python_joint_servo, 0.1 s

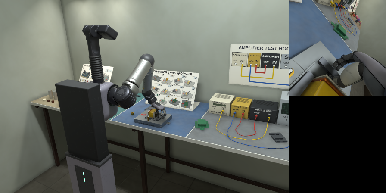R joints 126 3 18 105 113 59 -23, 449 -168 43, 0 0 -100, -2 -100 0, 25, tips 13 20 105, 20 58 106, 5 58 106, -8 34 54. Torso joints 751. Base. Camera -895 -896 766, 79 50 -35, 51 -86 -6
arm.servo_j([2.204, 0.047, 0.319, 1.837, 1.966, 1.031, -0.398])
arm.gripper.move(0.025)
arm.move_thumb(0.013, 0.020, 0.105)
arm.move_index(0.020, 0.058, 0.106)
arm.move_middle(0.005, 0.058, 0.106)
arm.move_ring(-0.008, 0.034, 0.054)
torso.move(0.751)
base.move(0.000, 0.000, 0.000)

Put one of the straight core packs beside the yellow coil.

arm.servo_j([2.231, 0.055, 0.327, 1.849, 1.972, 1.042, -0.416])
arm.move_middle(0.006, 0.058, 0.106)
arm.move_ring(-0.008, 0.034, 0.055)
